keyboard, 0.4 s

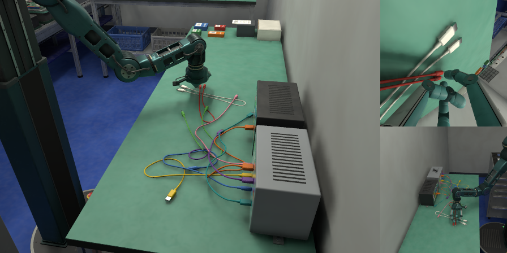R 28 608 1249, 8 70 71, 7 -72 69, 24, tips 0 30 107, 9 5 151, -19 11 152. Base. Camera 1488, -1 56 83, 100 1 0

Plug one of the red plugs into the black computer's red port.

> a2 f17 x1
